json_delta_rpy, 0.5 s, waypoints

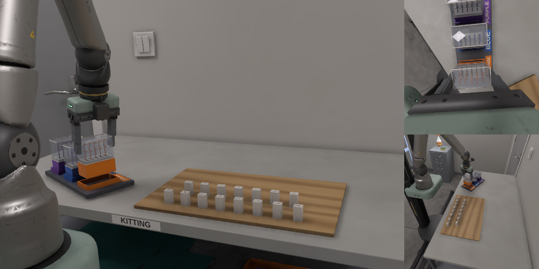R 419 145 117, 7 16 -98, 91 -41 0, 77. Base. Camera -342 -499 359, 88 41 -23, 41 -91 -5

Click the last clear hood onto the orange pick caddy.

{"arm": {"position": {"x": 3.8, "y": 9.5, "z": 0.1}, "rotation": {"roll": -20.5, "pitch": 9.2, "yaw": -1.6}, "grip": 0.66}, "base": {"forward": 0.0, "left": 0.1, "turn_left": 0.0}}
